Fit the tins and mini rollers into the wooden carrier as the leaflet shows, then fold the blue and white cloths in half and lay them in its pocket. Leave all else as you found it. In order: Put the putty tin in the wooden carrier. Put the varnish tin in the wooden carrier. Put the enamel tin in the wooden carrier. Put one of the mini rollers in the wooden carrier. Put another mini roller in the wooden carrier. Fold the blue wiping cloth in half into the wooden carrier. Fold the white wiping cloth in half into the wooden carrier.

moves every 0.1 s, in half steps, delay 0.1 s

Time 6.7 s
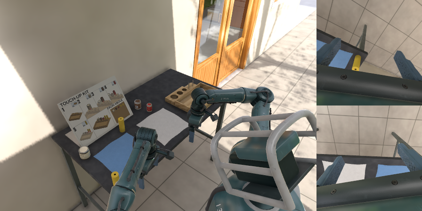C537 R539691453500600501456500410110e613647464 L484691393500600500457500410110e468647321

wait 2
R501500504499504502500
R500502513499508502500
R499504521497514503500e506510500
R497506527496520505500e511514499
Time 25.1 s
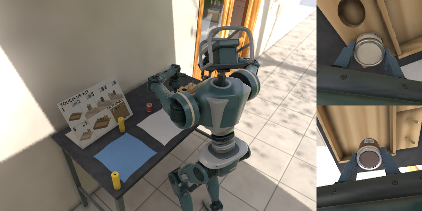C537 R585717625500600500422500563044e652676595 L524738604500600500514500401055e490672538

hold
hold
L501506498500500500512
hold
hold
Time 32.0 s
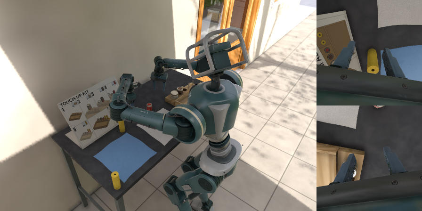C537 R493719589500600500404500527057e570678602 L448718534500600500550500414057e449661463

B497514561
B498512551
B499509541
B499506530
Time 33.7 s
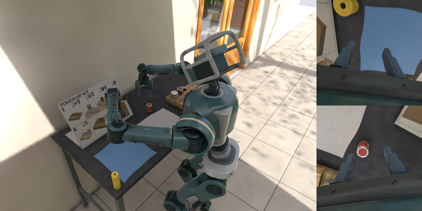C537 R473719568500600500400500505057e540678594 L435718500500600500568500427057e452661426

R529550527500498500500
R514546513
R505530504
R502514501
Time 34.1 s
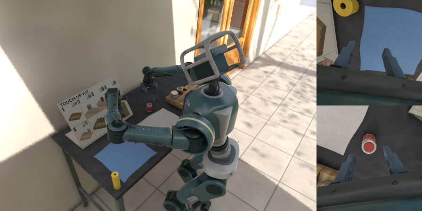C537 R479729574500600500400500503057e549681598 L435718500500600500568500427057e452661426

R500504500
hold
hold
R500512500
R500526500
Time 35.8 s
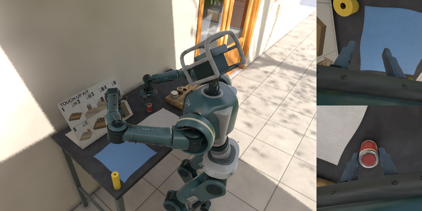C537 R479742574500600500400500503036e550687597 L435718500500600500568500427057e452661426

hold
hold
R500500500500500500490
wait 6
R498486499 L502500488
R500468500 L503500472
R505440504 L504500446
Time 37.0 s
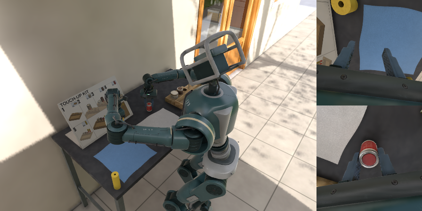C537 R478740574500600500400500503035e550686597 L436718498500600500568500427057e452661425

R513418511 L505500424
R531416526 L507500412
R550428540 L509500406
R565452556 L510500402e524496405
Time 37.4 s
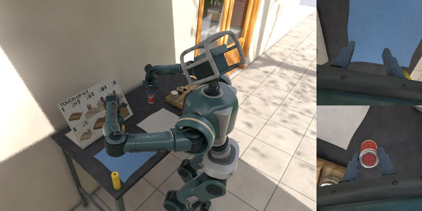C537 R483723578499600500400499503035e553680599 L437718481499600501568501427057e453662410

R575476564 L509500401
R581492566 L509500401
R578498567 L509500401
R578500567 L509500401
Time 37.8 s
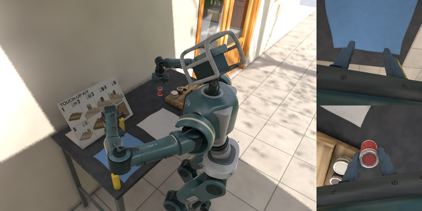C537 R500718592499600500400499503035e571675603 L439718459500600501568501427057e459662389

R579500565 L508500403
R580500568500498500500 L508500403
R580500568 L508500403
R580500568 L508502408
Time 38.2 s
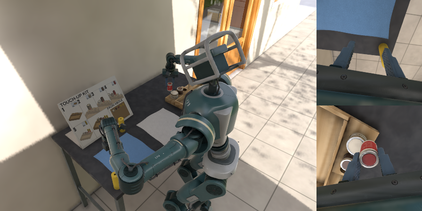C537 R518718607499600500400499503035e591671603 L440718437500600501568501427057e471664371

R578500567 L507502418
R578500567 L504500440
R578504567 L504500463
R566522559 L501500484
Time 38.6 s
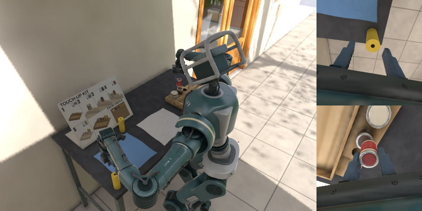C537 R536718621499600500400499502035e606666598 L442718421500600501568500427057e483666359

R554538546
R531538527
R511532510
R502518501
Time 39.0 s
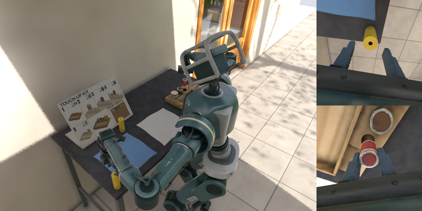C537 R546726630500600500400500502035e613663595 L442718420500600500568500427057e485666358

hold
hold
hold
R501510498
R501524496
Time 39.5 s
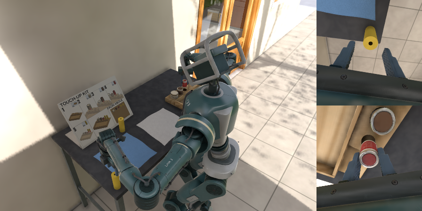C537 R547727630500600500400500502035e613663595 L442718420500600500568500427057e485666358

R501532496
R501532498
R501532498
R500530500
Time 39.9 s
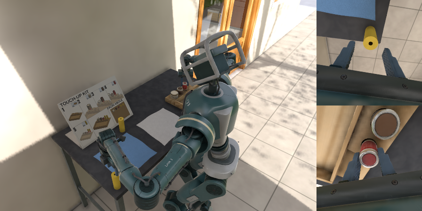C537 R547733629500600500400500502035e612663595 L442718420500600500568500427057e485666358

R500526500
R498522499
R498512499
R500510500
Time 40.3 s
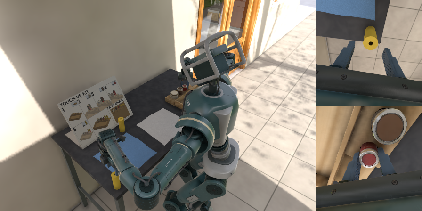C537 R547739629500600500400500502035e611663596 L442718420500600500568500427057e485666358

hold
hold
R498510499500500500512
hold
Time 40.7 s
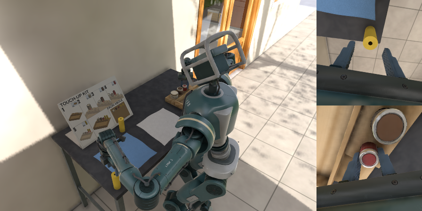C537 R547739629500600500400500502035e611663596 L442719420500600500568500427057e485666358

hold
R500502500
R501496498
R500484500 L499502496500502500500
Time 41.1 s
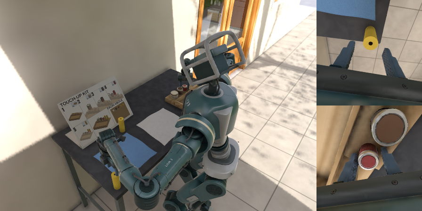C537 R547740629500600500400500502047e611664596 L442718420500600500568500427057e485666358

R500468500 L498504493500504500500
R499442497e512500496
R494420494500500500510
R475420474
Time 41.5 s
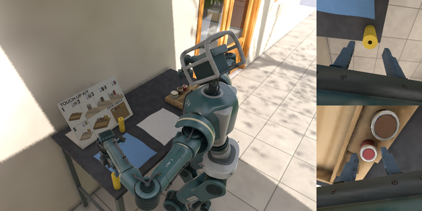C537 R546730628500600500400500503047e612663595 L441719419500600500567500425057e485666358

R453438452
R437466438
R427488430
R424498425
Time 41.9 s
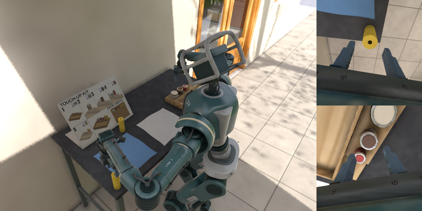C537 R535719617500600500400500503057e609665597 L441719419500600500567500425057e485666358

R426500426
R426500426
R426502426
R425502428
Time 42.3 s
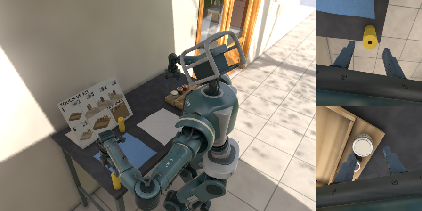C537 R518719601500600500400500503057e595670602 L441719419500600500567500425057e485666358

R425500428e411518507
R425500428e406512502
R425500428500502500500
R426500426
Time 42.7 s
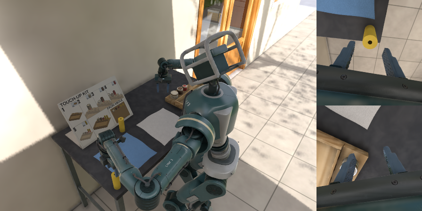C537 R501719585500600500400500503057e576675604 L441719419500600500567500425057e485666358

R424500425
R425500428
R426500426
R426500426
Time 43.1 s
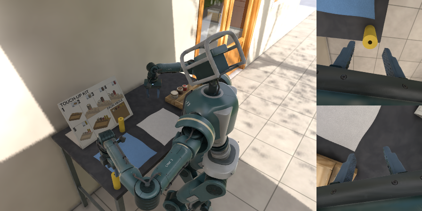C537 R484719569500600500400500504057e554678600 L441719419500600500567500425057e485666358

R424500425
R424500425
R425500428
R425500428
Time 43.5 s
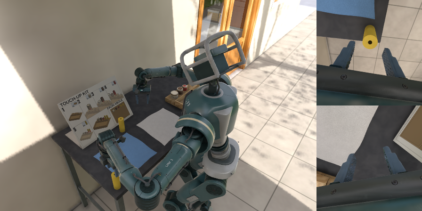C537 R467719552500600500400500504057e533679590 L441719419500600500567500425057e485666358

R426500426
R426500426
R424500427
R427500430
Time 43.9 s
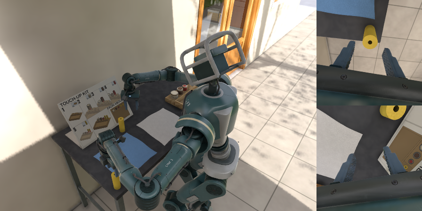C537 R450719536500600500400500504057e516677575 L441719419500600500567500425057e485666358

R435500437
R451500451
R470500471
R485498488
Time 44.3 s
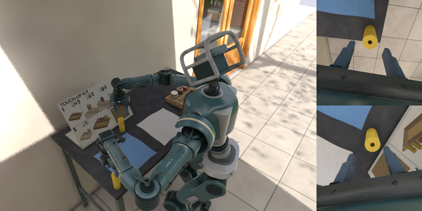C537 R438719523500600500400500504057e505674557 L441719419500600500567500425057e485666358

hold
hold
hold
hold
R500516500 L503514499
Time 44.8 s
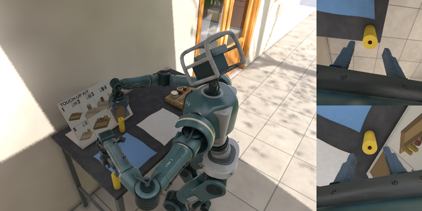C537 R436719523499600500400499504057e504673554 L441719419500600500567500425057e485666358

R500530500 L504530499
R497544501 L504544499
R497552501500502500500 L502552501
R498548499 L500546500
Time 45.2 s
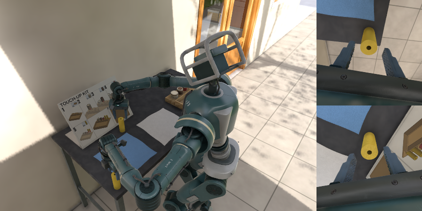C537 R436726523500600500400500504057e504676554 L442726419500600500567500425057e486667358

R498534499500500500500 L500534500
R500518500 L500518500
R500506500
hold
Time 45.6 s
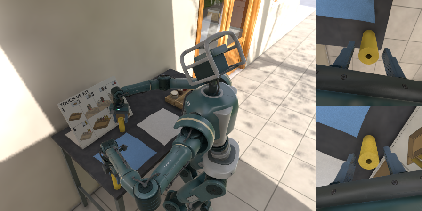C537 R436733523500600500400500504057e505680554 L442733419500600500567500425057e485668358

R500500500500500500471 L500500500500500500471
hold
hold
hold
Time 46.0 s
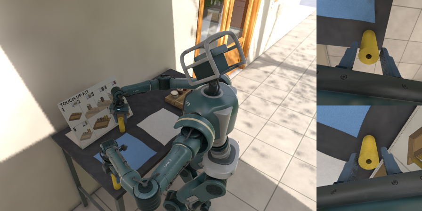C537 R436733523500600500400500504042e505680554 L442733419500600500567500425041e485668358

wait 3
R500500500500500500492 L500500500500500500493
hold
hold
L500500500500500500504
hold
hold
R500484500 L500484500
R500466500 L499464502
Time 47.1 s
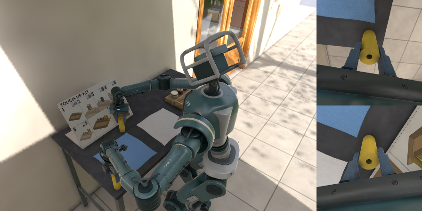C537 R436733523500600500400500504033e505680554 L442733419500600500567500425033e485668358

R502440507 L501438509
R505420516 L500418519e489482509
R509416541500498500500 L500416542e468478525
R512426563 L497428569e450474542
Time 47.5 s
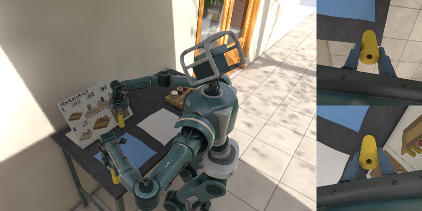C537 R436720525499600500400499504033e505674556 L442720421500600500567500426033e484666359

R515454579501496498500 L497456590
R516474584 L497476602
R513490568500496500500 L498492605
R508498543 L497500596
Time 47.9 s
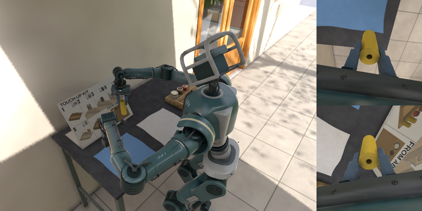C537 R440709541500600500400500502033e509669565 L442709439500600500567500425033e471661371

R504502518 L497502571
L498500542
R501500498 L500500519
L500500506
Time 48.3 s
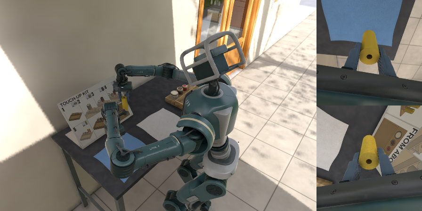C537 R441709546500600500400500501033e511669569 L441709455500600500567500426033e462659384

hold
hold
hold
B500497496
B500493488
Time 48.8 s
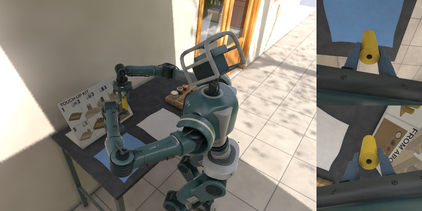C537 R441709546500600500400500501033e511668569 L441709456500600500567500425033e462659384

B500489479
B501484472
B501479465
B500476458
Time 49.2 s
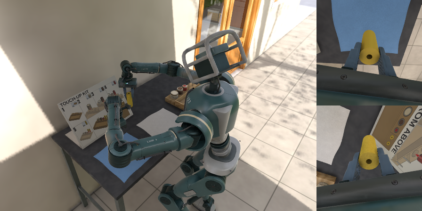C537 R449709560500600500400500508033e519668576 L443709470500600500561500421033e459659395

B500473451
B500470447
B500467443
B500466440
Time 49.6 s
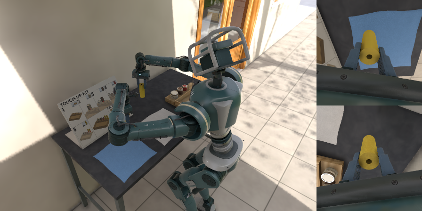C537 R470709588500600500403500523033e540668592 L450709501500600500548500412033e454659422

B499464436
B499464436
B499463435
B500464436
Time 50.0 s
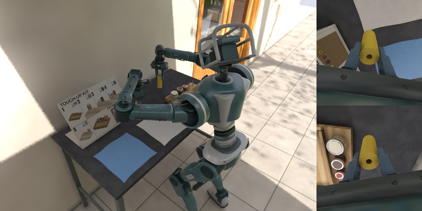C537 R503709619500600500409500542033e572669608 L466709536500600500530500405033e455659458

B500466439
B500468443
B500470447
B500473452
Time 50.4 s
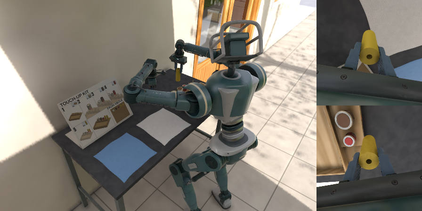C537 R538709641500600500418500558033e605669618 L487709567500600500512500401033e461659493

B500476457
B500479464
B500484472
B501489480
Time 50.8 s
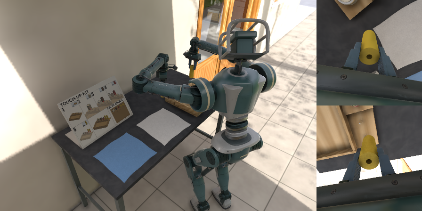C537 R565709652500600500426500568033e629669621 L504709585500600500499500400033e470659516

B501493488
hold
hold
hold
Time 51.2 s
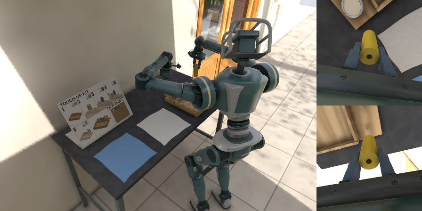C537 R571709655500600500428500570033e637669622 L509709590500600500496500400033e474659523

hold
hold
hold
hold
R497500497
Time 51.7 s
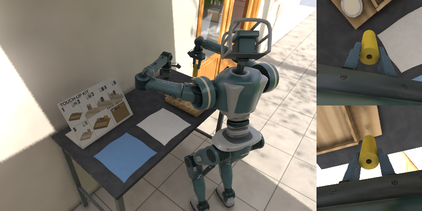C537 R571709654500600500428500570033e637668622 L509709589500600500496500400033e474659523

R496502494500498500500
R496502494
hold
hold
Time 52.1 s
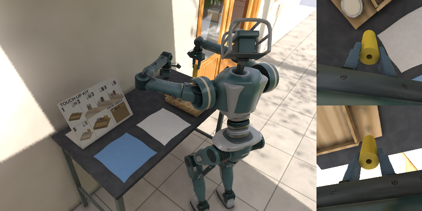C537 R570709654500600500428500569033e637669622 L509709589500600500496500400033e474659523

hold
R494504494
R486510487
R481520483
R482526485
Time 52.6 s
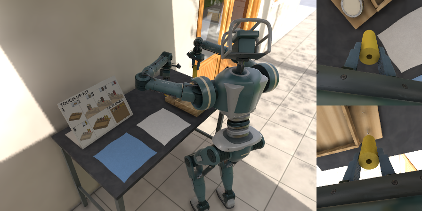C537 R568710652500600500428500569033e636669622 L509709589500600500496500400033e474659523

R489528490
R497530497
R500540500
R499550502
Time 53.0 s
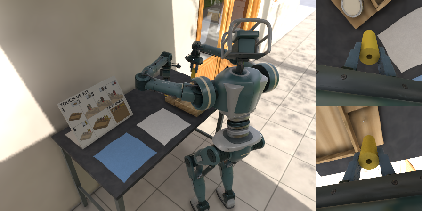C537 R566716650500600500428500569033e634672621 L509709589500600500496500400033e474659523

R500552500
R500546500
R500534500
R500524500
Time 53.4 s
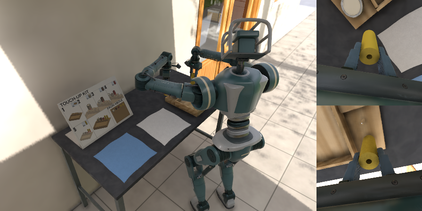C537 R566727650500600500428500569033e635678621 L509709589500600500496500400033e474659523

R500512500
hold
hold
R500504500500500500513
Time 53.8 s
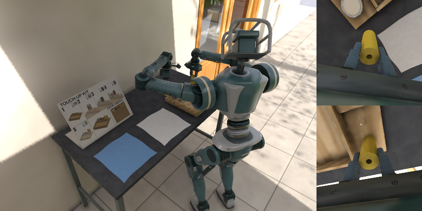C537 R566730650500600500428500569033e635679621 L509709589500600500496500400033e474659523

hold
hold
hold
R500496500 L500498500
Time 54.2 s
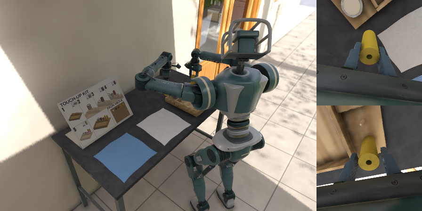C537 R566731650500600500428500569046e635679621 L509709589500600500496500400033e474659523

R500484500 L500486500
R502468501500500500507 L503476503
R516448497 L521474524
R537440496 L541478546
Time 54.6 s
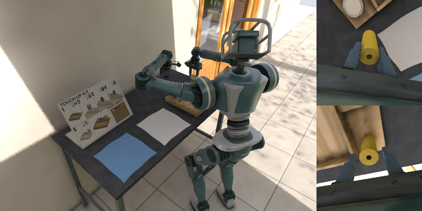C537 R566726650500600500428500569053e635678621 L509705590500600500496500400033e474658524

R570462494 L556486564
R595488488 L564496573
R608500488 L567500576e545490583
R608502486 L567500576e551490579
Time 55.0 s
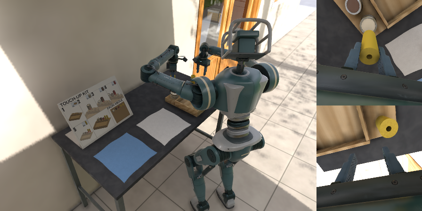C537 R583718648500600501428499569053e650675623 L522703605500600500496500400033e481656540

R608502486 L567500576e558490577
R608502486 L565500575
R606502488 L565500575
R597502489 L566500573
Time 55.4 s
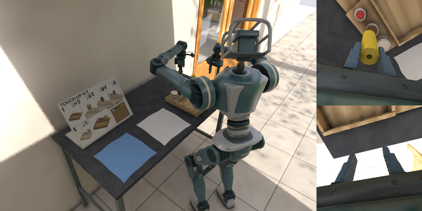C537 R607719645499600501428499569053e674677621 L537703621500600500496500400033e494654557

R571502491 L563500570
R542500493 L554500563
R520500498 L539500547
R506500500 L524500529
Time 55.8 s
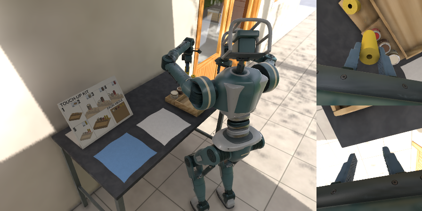C537 R620719643500600501428499569053e689676615 L550703636500600500496500400033e511654570

L510500514
hold
hold
hold
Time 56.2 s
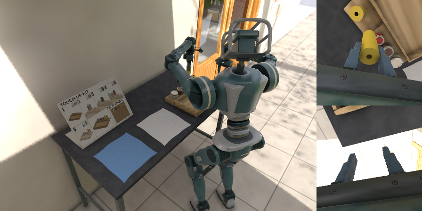C537 R621719643500600500428500569053e690676615 L552703639500600500496500400033e516655573

L500500500
L504506499
L510518501
L514532503e507510504
L514546503e505514504
